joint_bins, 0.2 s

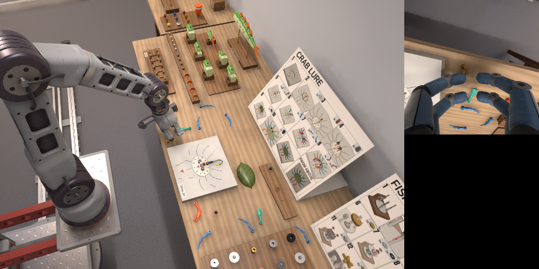R joints -22 1 136 -2 33 -82, 669 136 27, 16 4 -99, -27 96 0, 16, tips 18 -16 130, 18 16 131, -18 16 131, -18 -16 131. Torso joints 242. Camera 577 -514 929, 18 55 -82, 95 -30 1

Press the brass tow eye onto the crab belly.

129 131 127 126 129 117 33 128 128 128 128 128 128 128 128 128 128 128 128 128
